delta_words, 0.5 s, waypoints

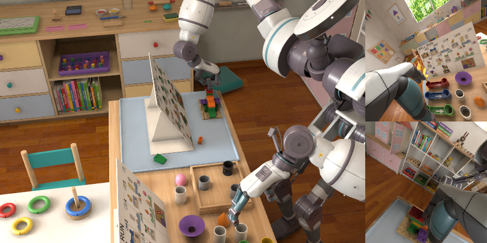R 104 1135 1664, -1 100 0, 99 1 13, 0, tips 30 55 100, 25 63 155, 8 55 93. L 190 982 807, 0 100 0, 86 0 52, 119, tips 22 14 152, 30 -130 154, 6 -130 154. Camera 1255, -1 63 78, 100 2 0

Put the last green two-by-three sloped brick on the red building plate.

R left 1 up 31 near 6 tipnear 1 ccw 6t500500501i501496499m500500500 L right 0
